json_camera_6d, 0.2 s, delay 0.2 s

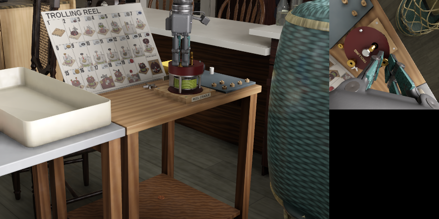R 51 -158 1512, -2 94 33, -15 32 -93, 16. Camera 473, 1 -95 -33
{"arm": {"position": [0.051, -0.158, 1.512], "rotation": [0.988, 0.066, -0.141, -0.155, 0.323, -0.934], "gripper": 0.016}}

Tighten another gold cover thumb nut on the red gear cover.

{"arm": {"position": [0.052, -0.159, 1.513], "rotation": [0.995, -0.018, 0.093, 0.094, 0.334, -0.938], "gripper": 0.027}}
